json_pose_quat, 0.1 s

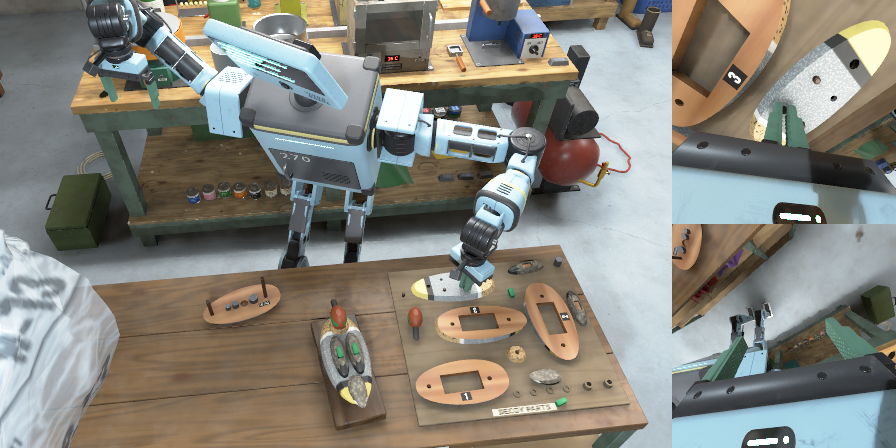R 308 -392 444, 0 0 -100, 0 -100 0, 110. L 354 504 36, 0 1 -100, -63 -78 0, 7. Base. Camera 1264 416 1221, -65 -19 -74, -27 96 -1
{"right": {"position": [0.308, -0.392, 0.444], "rotation": [0.000, -1.000, -0.001, 0.001], "gripper": 0.110}, "left": {"position": [0.354, 0.504, 0.036], "rotation": [0.002, -0.943, 0.332, 0.003], "gripper": 0.007}, "base": [0.000, 0.000, 0.000]}

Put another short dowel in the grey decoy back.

{"left": {"position": [0.354, 0.504, 0.033], "gripper": 0.021}}
